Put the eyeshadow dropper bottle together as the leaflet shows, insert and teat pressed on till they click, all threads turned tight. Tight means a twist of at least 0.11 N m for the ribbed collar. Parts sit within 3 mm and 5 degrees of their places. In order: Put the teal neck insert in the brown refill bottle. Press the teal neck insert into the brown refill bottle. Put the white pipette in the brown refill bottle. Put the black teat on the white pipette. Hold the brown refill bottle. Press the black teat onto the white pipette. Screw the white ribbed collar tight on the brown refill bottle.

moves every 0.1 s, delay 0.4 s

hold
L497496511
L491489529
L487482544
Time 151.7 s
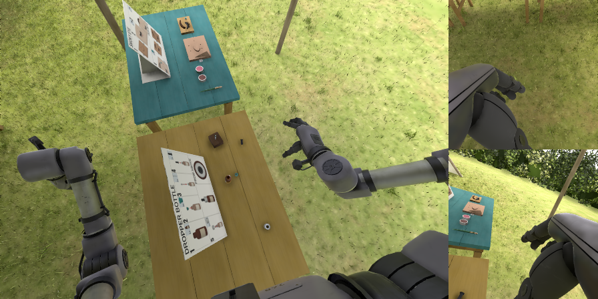C569 R557641316473591531512471595096t515488623i526605624m505606625r484606622l460602603e634560271 L367653294503585552575463555096t515512623i526395624m505394625r484394622l460398603e420640218

L486481546
L490486535
L496493516
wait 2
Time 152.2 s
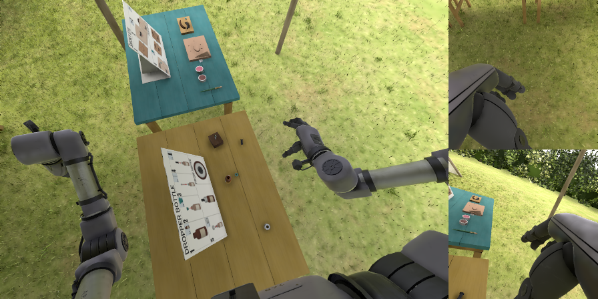C568 R557641316473591531512471595096t515488623i526605624m505606625r484606622l460602603e634560271 L362646311504585552575463555096t515512623i526395624m505394625r484394622l460398603e420632235

hold
B499497498
B496490494
B492481488
B487471481
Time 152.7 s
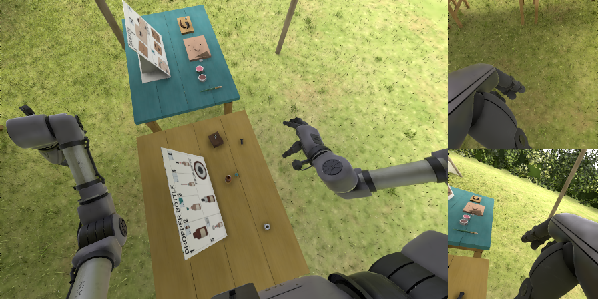C569 R557641316473591531512471595096t515488623i526605624m505606625r484606622l460602603e634560271 L362645314503585552575463555096t515512623i526395624m505394625r484394622l460398603e420629239

B483461475
B480453471
B477447466
B474441462
B472438460
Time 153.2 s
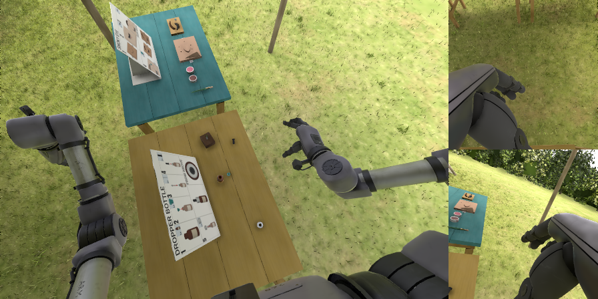C569 R557641316473591531512471595096t515488623i526605624m505606625r484606622l460602603e635560271 L362645314503585552575463555096t515512623i526395624m505394625r484394622l460398603e420629239

B471436459
B471436459
B471437459
B473441462
B476445465
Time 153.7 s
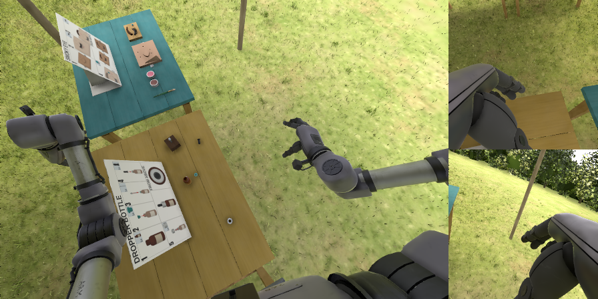C568 R557641316473591531512471595096t515488623i526605624m505606625r484606622l460602603e634560271 L362645314503585552575463555096t515512623i526395624m505394625r484394622l460398603e420629239

B478450468
B481457472
B485465477
B489473483
B493483489
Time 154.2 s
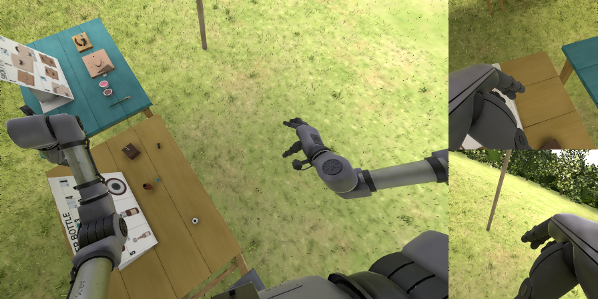C568 R557641316473591531512471595096t515488623i526605624m505606625r484606622l460602603e634560271 L362645314503585552575463555096t515512623i526395624m505394625r484394622l460398603e420629239

hold
hold
hold
hold
hold
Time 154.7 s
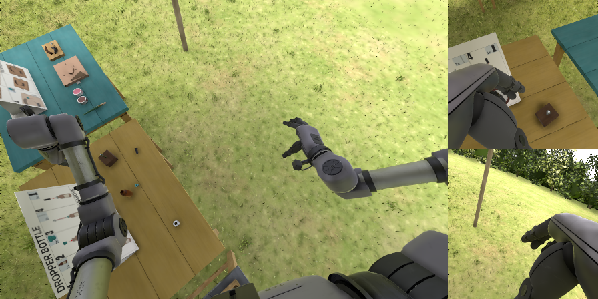C569 R557641316473591531512471595096t515488623i526605624m505606625r484606622l460602603e634560271 L362645313503585552575463555096t515512623i526395624m505394625r484394622l460398603e420629239

hold
hold
R500501500 L500501500
R500505500e500505500 L500505500e500505500
R500512500e501512499 L500512500e500512500
R500518500e501520499 L500519500e500519500
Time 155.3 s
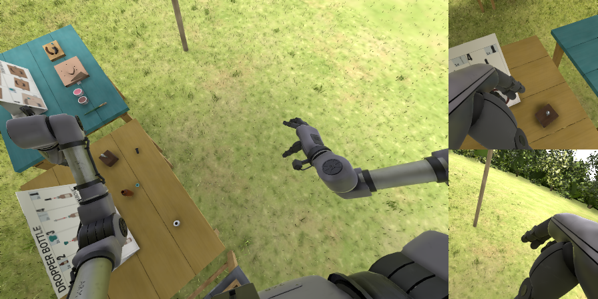C569 R557641316473591531512471595096t515488623i526605624m505606625r484606622l460602603e634560271 L362645314503585552575463555096t515512623i526395624m505394625r484394622l460398603e420629239

R500522500e499521501 L500522500e500522500
R500527500e495521507 L500527500e501524499
R500527500e495520507 L500527500e501523498
R500523500e498520503 L500523500e500522499
R500522500e499521501 L500521500e500521500
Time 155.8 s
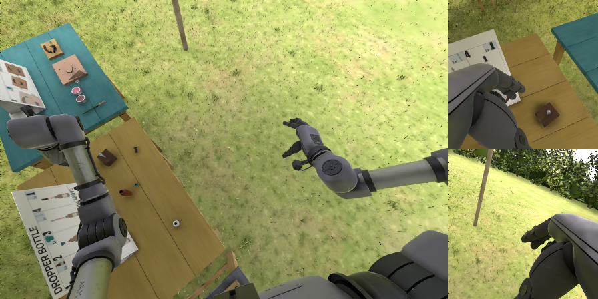C569 R557641316473591531512471595096t515488623i526605624m505606625r484606622l460602603e634561271 L362646314503585552575463555096t515512623i526395624m505394625r484394622l460398603e420630239

R500520500e501521499 L500519500e500521500
R500520500e501521499 L500520500e500521500
R500521500e500521500 L500521500e500521500
R500520500e500521499 L500520500e500520500
R500520500e500521500 L500520500e500521500
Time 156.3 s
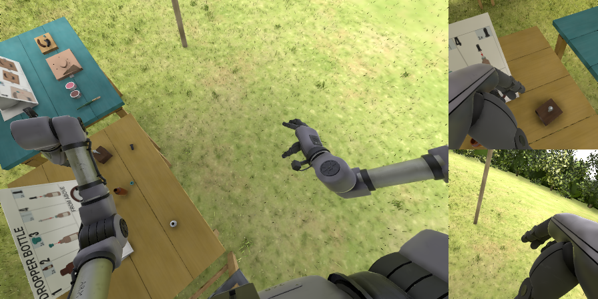C569 R557643316473591531512471595096t515488623i526605624m505606625r484606622l460602603e633560273 L362647313503585552575463555096t515512623i526395624m505394625r484394622l460398603e420630239

R500520500e500521500 L500520500e500520500
R500520500e500521500 L500520500e500521500
R500521500e500521500 L500520500e500521500
R500520500e501521499 L500520500e500521500
R500521500e500521500 L500521500e500521500
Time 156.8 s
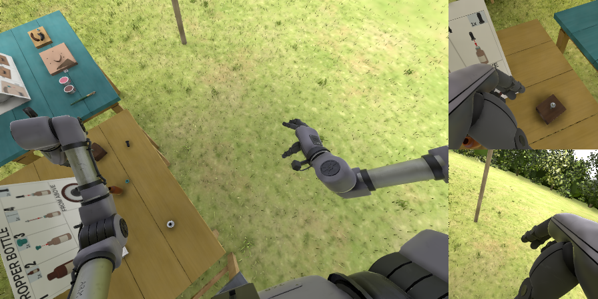C569 R557643316473591531512471595096t515488623i526605624m505606625r484606622l460602603e633559273 L362647314503585552575463555096t515512623i526395624m505394625r484394622l460398603e420629239

R500520500e501521499 L500520500e500521500
R500517500e504522495 L500517500e499520501
R500511500e506520492 L500511500e499515502
Re504511495
hold
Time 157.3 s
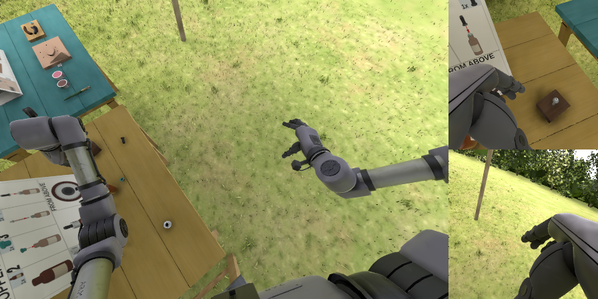C569 R557643316473591531512471595096t515488623i526605624m505606625r484606622l460602603e633560273 L362647314503585552575463555096t515512623i526395624m505394625r484394622l460398603e420631239

hold
R500501500
hold
L500501500
Rr500499500
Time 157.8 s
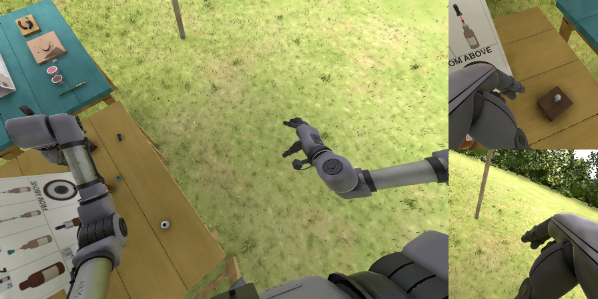C569 R557641316473591531512471595096t515488623i526605624m505606625r484606622l460602603e635560271 L362645314503585552575463555096t515512623i526395624m505394625r484394622l460398603e420629239

Rr502482501l501495503
Rr504452489l507468506
Rr505438461l512441488
Rr503457449l511445462
Rr501483457l505471452
Rr500499483l501494469
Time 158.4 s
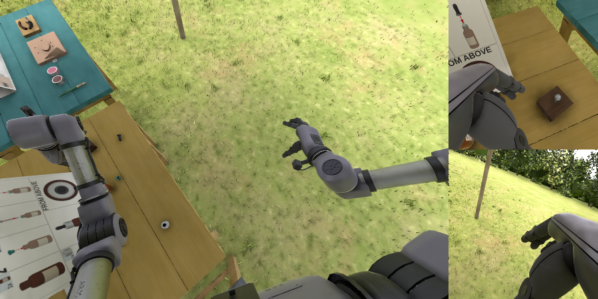C569 R557641315473591531512471595096t515488623i526605624m505606625r485595623l461599605e634560271 L362645314503585552575463555096t515512623i526395624m505394625r484394622l460398603e420629239

Rr500499494l500499490
Rr500500498l500500497
Lm500505500r500501500
Rl500501498 Lm500529496r502518501l501505503
Lm500553477r504548490l507532506
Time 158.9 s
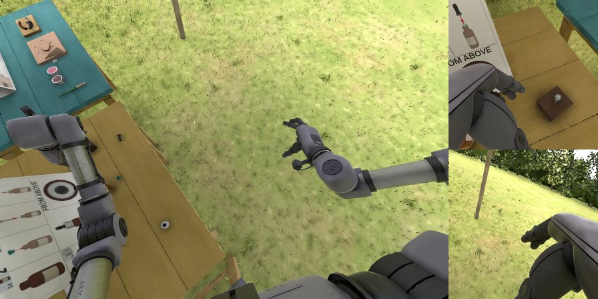C569 R557641315473591531512471595096t515488623i526605624m505606625r489540568l473537562e634560271 L362645314503585552575463555096t515512623i526395624m505394625r484394622l460398603e420629239

Li500501500m500552460r505562461l512559488
Lm500531456r503543449l511555462
Lm500511471r501517461l505529452
Lr500502481l501506469
Lr500500493l500501490
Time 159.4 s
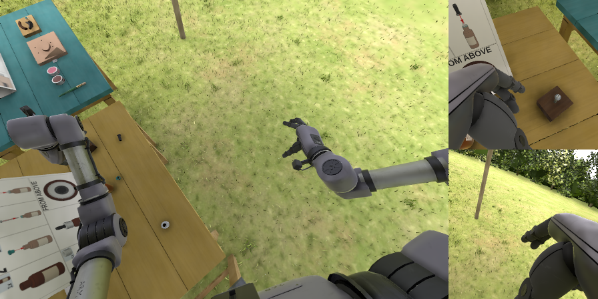C569 R557641316473591531512471595096t515488623i526605624m505606625r489540567l473538560e634560271 L362645314503585552575463555073t515512623i526396625m505451594r489453598l470447602e420629239

L501501500t500499500i499505501r500500495l500500497
L508504500500499501500t500496501i499509501r500500498
L516508501500497501500t500492501i499511501l500499498
L522511500500494502500t500490501i499511500
L523512499500491503500t500489500i499510500
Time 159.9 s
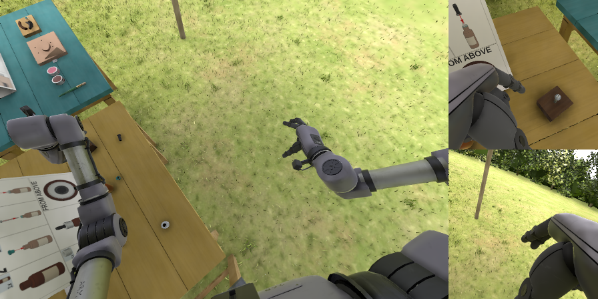C569 R557641316473591531512471595096t515488623i526605624m505606625r489540567l473538560e634560271 L362645314503585552575463555070t515512623i526397625m505457574r489459567l473463561e420629239

L522512497499490504500t500490500i499511500
L521512496499490504500t500489500i499511500
L521513495499490504500t500489500i499511500
L520513494499490504500t500489500i499511500
L520514492499490504500t500489500i499511500
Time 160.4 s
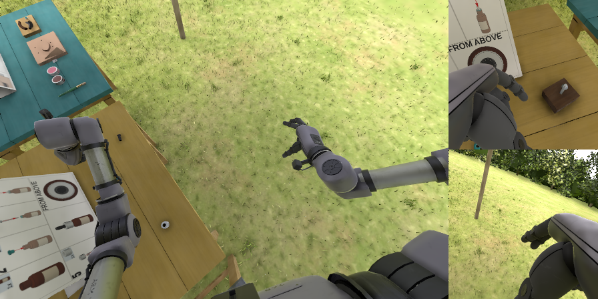C569 R557641315473591531512471595096t515488623i526605624m505606625r489540567l473538560e634560271 L372650313493585552570467564047t515498624i524415626m505457574r489460566l473462560e431634239

L518514491499490504500t500491500i500505500
L517514490498490504500t500492500i500504500
L516515489498490504500t500500499i500504499
L515515488498490504500t501487497i499517495m500500498r500500498l500500498
L514515487498490504500t500499500i500500501m500499500r500501500l500501500
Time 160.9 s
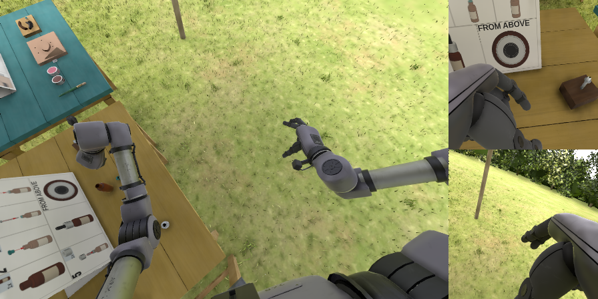C569 R557641315473591531512471595096t515488623i526605624m505606625r489540567l473538560e634560271 L381657309478585548559473576022t515481624i522431626m505457574r489460566l473462560e443638238

L513515486498490504500t499498501i500495501l500500501
L511515485498490504500i501491502m500500501r500500501l500500501
L510516484498489504500
L508516483498489504500t500499500
L506516484498490503500
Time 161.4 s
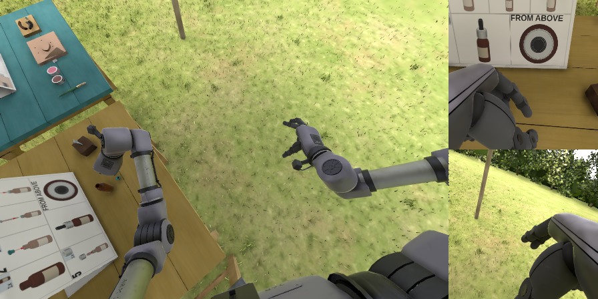C569 R557641316473591531512471595096t515488623i526605624m505606625r489540567l473538560e634560271 L389666301462584539545480587015t515475624i522434625m505456574r489461566l473463560e452640235

L505516484497491503500
L503516484497491503500
L501517485497491503500
L498516488498493502500
L497513493
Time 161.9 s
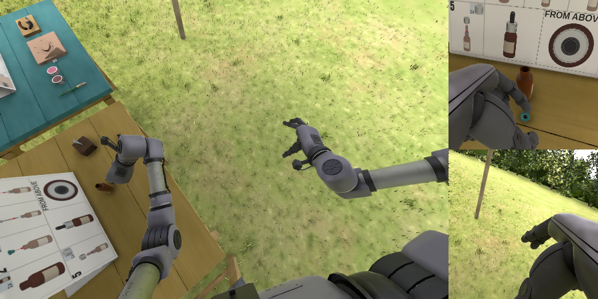C569 R557641316473591531512471595096t515488623i526605624m505606625r489540567l473538560e634560271 L392673293452583529531486594015t515475624i522432625m505456574r489460566l473463560e456642232

L498508497
hold
hold
hold
L499501501
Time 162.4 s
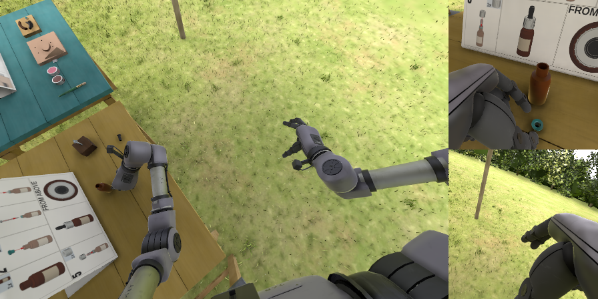C569 R557641315473591531512471595096t515488623i526605624m505606625r489540567l473538560e634560271 L391680288447582521522489597015t515475624i522432625m505456574r489460566l473463560e455643230

L497503501
L495505502
L493506502
L494505502
L496503502
L498501501
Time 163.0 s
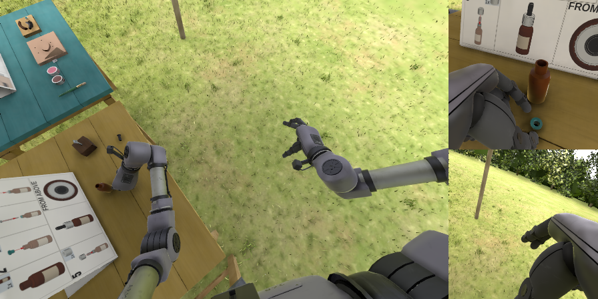C569 R557641316473591531512471595096t515488623i526605624m505606625r489540567l473538560e634560271 L390682288447582521522489597015t515475624i522432625m505456574r489460566l473463560e454643230

hold
L500500500
Lt500499500i500501500
Lt500495500i499504500
hold
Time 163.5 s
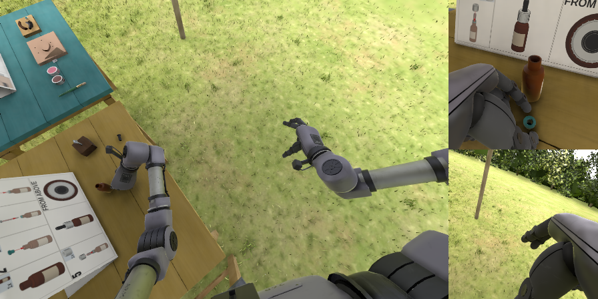C569 R557641315473591531512471595096t515488623i526605624m505606625r489540567l473538560e634560271 L388683289447582521522489597015t515475624i522432625m505456574r489460566l473463560e452643231

Lt500496500i499504500
Lt500496500i499504500
Lt500496500i499504500
Lt500496500i499505500
Lt500501500i500501500
Lt501499499i500501499m500500499r500500499l500500499
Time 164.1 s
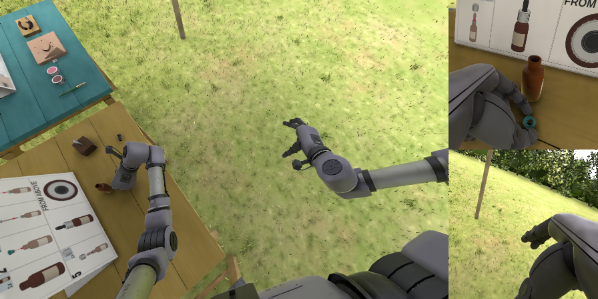C569 R557641315473591531512471595096t515488623i526605624m505606625r489540567l473538560e634560271 L388683289447582521522489597007t515469624i522438625m505456574r489460566l473463560e453643231

Lm500500498r500500498
Lt501496500i500503500l500500499
Lt500497500i500503500
Ll500500499
hold
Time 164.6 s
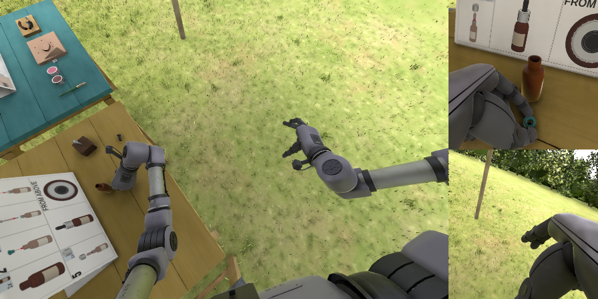C569 R557641316473591531512471595096t515488623i526605624m505606625r489540567l473538560e634560271 L388683289447582521522489597005t515468624i522439625m505456573r489460565l473463559e453643231

L500495500500501501500
L501489500500503501500
L502480500500505500500
L502472500500507500500
L502465499500509500500
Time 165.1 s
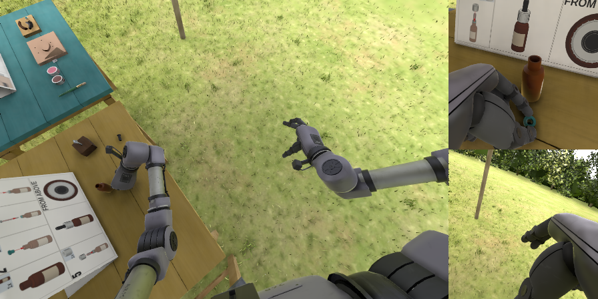C569 R557641316473591531512471595096t515488623i526605624m505606625r489540567l473538560e634560271 L388682289447582522523489597004t515467625i522440626m505456572r489460564l473463558e453643231

L501463496500511500500
L496468487500513500500
L491476476500514500500
L488490470500512500500
L487499471500510501500
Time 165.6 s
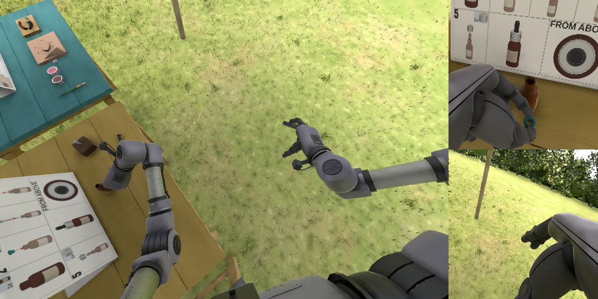C569 R557641316473591531512471595096t515488623i526605624m505606625r489540567l473538560e634560271 L389667289451582529536489593004t515467625i522440626m505456572r489460564l473463558e456644228

L489503478499507501500
L493502486499504500500
L497501493500502500500
hold
hold
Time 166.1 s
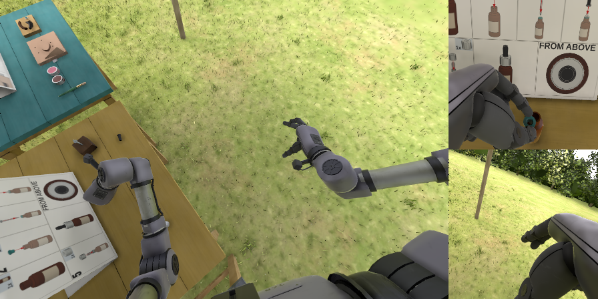C569 R557641315473591531512471595096t515488623i526605624m505606625r489540567l473538560e634560271 L384662276457582538554489583004t515467625i522440626m505456572r489460564l473463558e453650212

hold
hold
hold
L498500501
L497500502
L495500504501500499500
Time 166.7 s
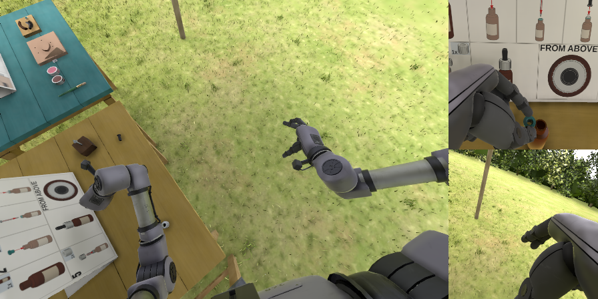C569 R557641316473591531512471595096t515488623i526605624m505606625r489540567l473538560e634560271 L384662274458582539556489582004t515467625i522440626m505456572r489460564l473463558e452650210

L494500505
L493501505501500498500
L494503505
L496505503
L499507501
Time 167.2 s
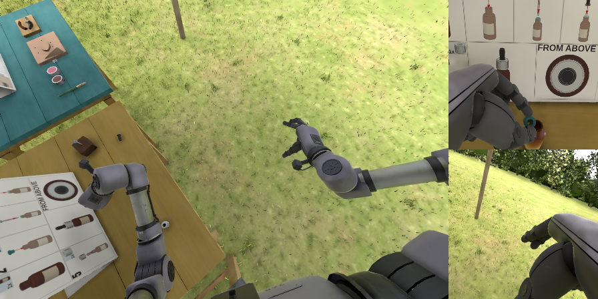C569 R557641315473591531512471595096t515488623i526605624m505606625r489540567l473538560e634560271 L382662276459582540555488582004t515467625i522440626m505456572r489460564l473463558e450650211

L500507500
L500505500t501499499i500502499
L500503500t500499500i500501500
Lt500501500i500499500
hold
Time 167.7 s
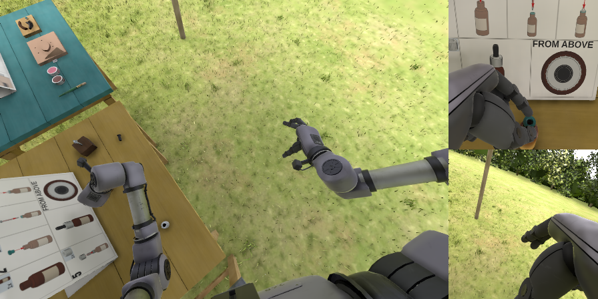C569 R557641315473591531512471595096t515488623i526605624m505606625r489540567l473538560e634560271 L380665277460582540555487582004t515467625i522440626m505456572r489460564l473463558e448650211

L500500500t500501500i500498500
L500497500497500502500t500501500
L500494501494500504500t500503500i500497500
L502493503491500506500t500506500i500494500m500500501r500500501l500500501
L503494504490500507500
L506498507490500507500
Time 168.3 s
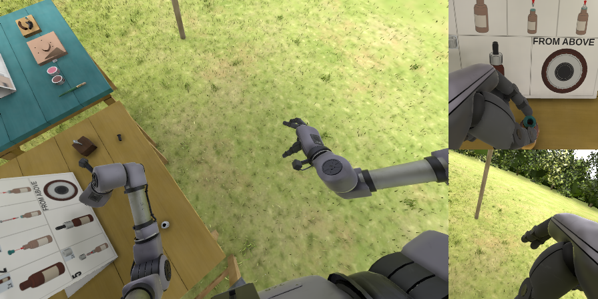C569 R557641315473591531512471595096t515488623i526605624m505606625r489540567l473538560e634560271 L380666277460582540555487582006t515469625i522438626m505456572r489460564l473463558e448650211

L508500509490500507500m500500501r500500501l500500501
L509502510491500506500
L507502508493500505500
L503502505
hold
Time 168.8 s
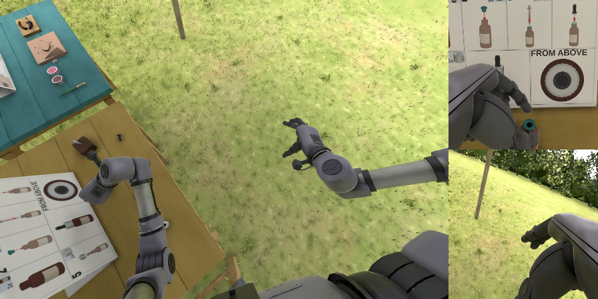C569 R557641315473591531512471595096t515488623i526605624m505606625r489540567l473538560e634560271 L381663279450583526556507583015t515475625i522432626m505456573r489460565l473463559e453648218

L500500500
hold
hold
L500502500499501500500
L500504500
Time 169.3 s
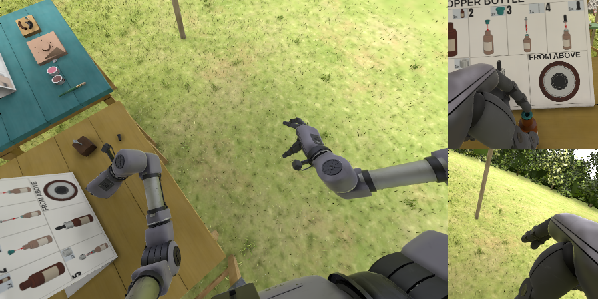C569 R557641315473591531512471595096t515488623i526605624m505606625r489540567l473538560e634560271 L384664281446582519555517582015t515475625i522432626m505457574r489460566l473463559e455647221

L500507499
L500508499
L500508499
L501510499
L502512499i500501500
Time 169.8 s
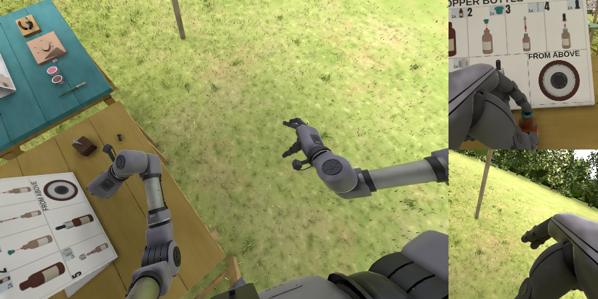C569 R557641316473591531512471595096t515488623i526605624m505606625r489540567l473538560e634560271 L384665281446582519556518581015t515475625i522432626m505457574r489460566l473463559e455647220

L502513499
L501513498500500498500
Li500502500
Li500503500
L502512498
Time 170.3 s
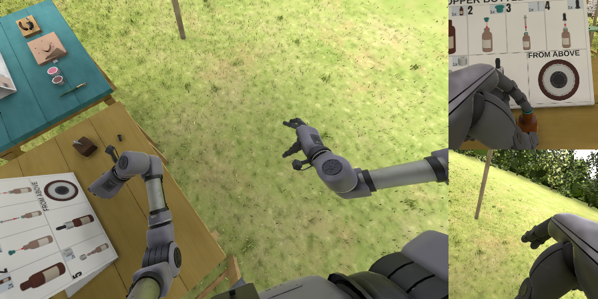C568 R557641316473591531512471595096t515488623i526605624m505606625r489540567l473538560e634560271 L384666282444581519555519581016t514475625i522431626m505457574r489460566l473463559e456648220

L502507498
L501503498i500504500
L500497499
L499492500
L499486501i500500499
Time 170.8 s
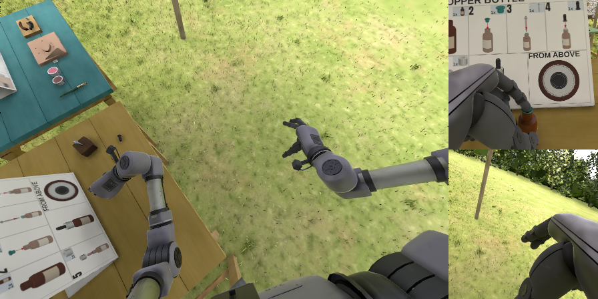C568 R557641316473591531512471595096t515488623i526605624m505606625r489540567l473538560e634560271 L384666281444580519555519581015t514475625i522432625m505457574r489460566l473463559e456648220

L500484501i500498500
L500489500
hold
hold
hold
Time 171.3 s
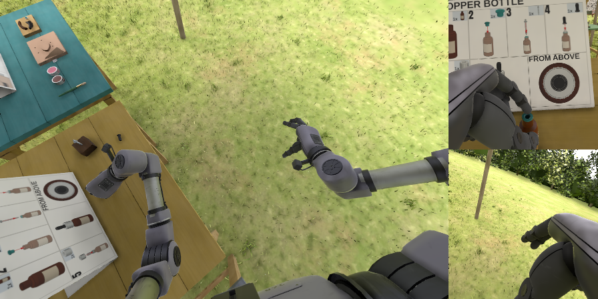C569 R557641316473591531512471595096t515488623i526605624m505606625r489540567l473538560e634560271 L384661281446582519555518581014t514475625i522434625m505457574r489460566l473463559e455647221

L489491509500505498500t501496500i500503500
L477484518501510496500t501497500i500501500
L467484525502514494500i500501500m500500499r500500499l500500499
L466491527501517493500t500498500i500502500m500500501r500500501l500500501
L466497527500518492500i500502500m500500499r500500499l500500499
L466499527500519492500i500501500m500500501r500500501l500500501
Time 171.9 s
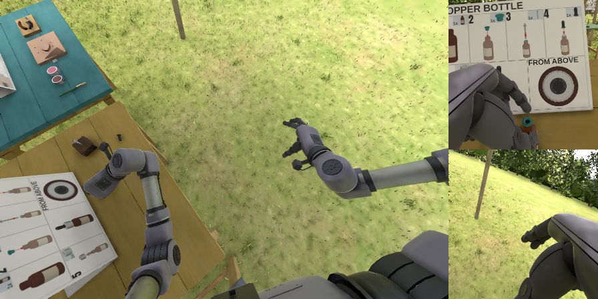C569 R557641315473591531512471595096t515488623i526605624m505606625r489540567l473538560e634560271 L381658284448583522559516579013t515473625i522434626m505457574r489460566l473463559e450646223

L465500528500519492500i500501500
L466502528500518492500
L466504528499518492500
L467505529498519492500
L467507529498519493500
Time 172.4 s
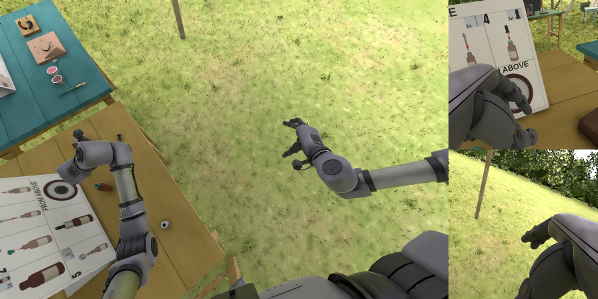C569 R557641316473591531512471595096t515488623i526605624m505606625r489540567l473538560e634560271 L364655298469588535582506557009t515471625i522436625m505457574r489460566l473463559e433641228

L469509529498518493500
L475513525498514495500
L482515521499510497500
L491513512
hold
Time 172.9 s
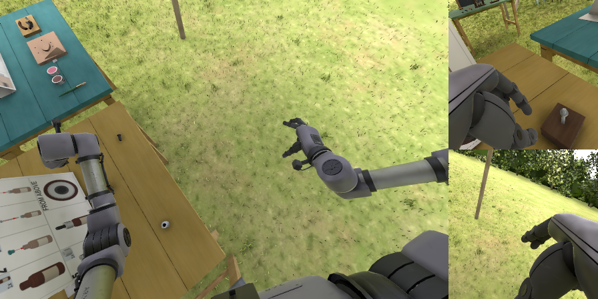C569 R557641315473591531512471595096t515488623i526605624m505606625r489540567l473538560e634560271 L348658314494592539596495527009t515471625i522437625m505457575r489460567l473463560e417630236

L501502499500500500500
hold
L500500500
hold
hold
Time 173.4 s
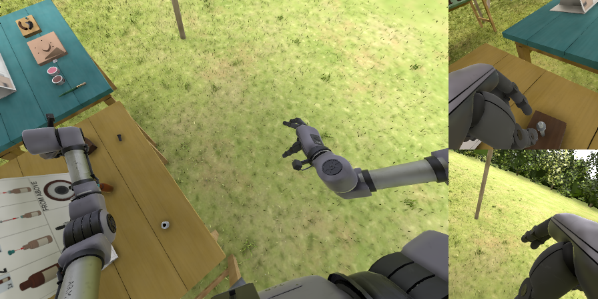C569 R557641315473591531512471595096t515488623i526605624m505606625r489540567l473538560e634560271 L342663321502593537598491516009t515471625i522437625m505457575r489460567l473463560e415624241

L499501500
hold
hold
hold
L500501502
L500502504
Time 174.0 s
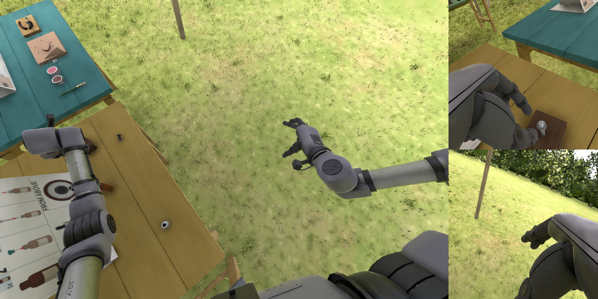C569 R557641316473591531512471595096t515488623i526605624m505606625r489540567l473538560e634560271 L341663321503593537598491516009t515471625i522437625m505457575r489460567l473463560e415624241

L501504507
L501506509
L501506508
L501504505
L501502502
hold
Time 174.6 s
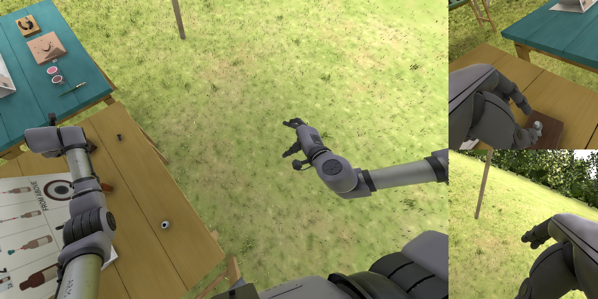C569 R557641315473591531512471595096t515488623i526605624m505606625r489540567l473538560e634560271 L342664323503593537598491516009t515471625i522437625m505457575r489460567l473463560e415622244

hold
Lt500498500i500501500
Lt500495500i500505500
Lt500495500
Lt500495500i500505500
Lt500495500i500505500
Lt500495500i500505500
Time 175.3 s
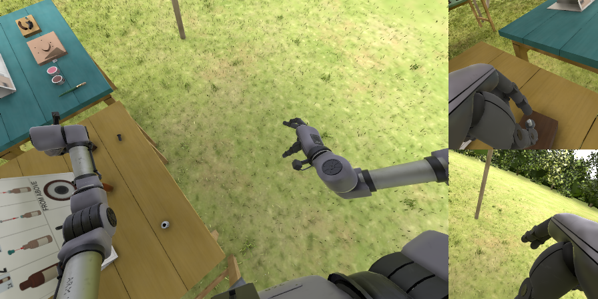C569 R557641315473591531512471595096t515488623i526605624m505606625r489540567l473538560e634560271 L342666325503593537598491516008t515470625i522437626m505457575r489460567l473463560e416621245

Lt500495500i500505500
Lt500498499
L500500500t500497498i500504498m500500498r500500498l500500499
Lm500500497r500500497l500500498
Lt501494499i500504499
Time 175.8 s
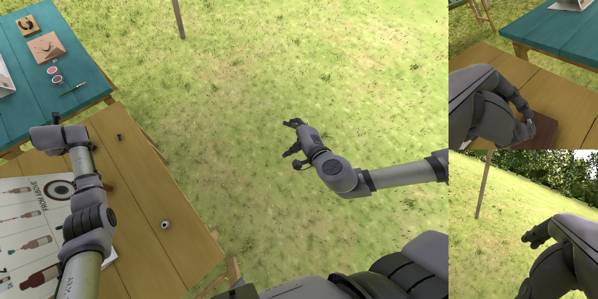C569 R557641316473591531512471595096t515488623i526605624m505606625r489540567l473538560e634560271 L342665325503593537598491516000t515463625i521444626m505457575r489460567l473463560e416621245

Lm500500498r500499498l500500498
hold
L500499500
L500495500
L500488500
